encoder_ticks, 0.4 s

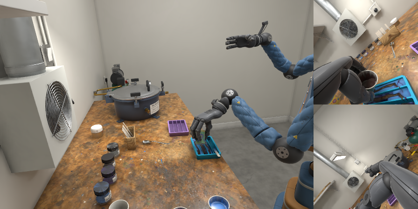R joints 45 38 -20 124 -99 48 -96, 450 -77 450, -16 99 -2, 99 15 -2, 96, tips 17 -13 122, 29 106 124, 6 107 125, -18 107 121. L joints 17 8 -18 110 -46 -108 55, 470 324 78, 4 32 -95, -48 -83 -30, 37, tips 16 -17 124, 26 -71 125, 6 -71 125, -14 -65 121. Torso joints 459. Camera 117 1024 529, 60 -72 -35, -78 -62 -7
2558,2482,1823,3463,923,2599,960,96,17,-13,122,29,106,124,6,107,125,-18,107,121,2245,2134,1839,3301,1528,823,2675,37,16,-17,124,26,-71,125,6,-71,125,-14,-65,121,459

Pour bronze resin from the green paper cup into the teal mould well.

2558,2482,1823,3463,922,2599,960,96,17,-13,122,29,106,124,6,107,125,-18,107,121,2254,2098,1765,3270,1452,762,2648,34,17,-20,124,26,-69,125,6,-70,125,-14,-64,121,459
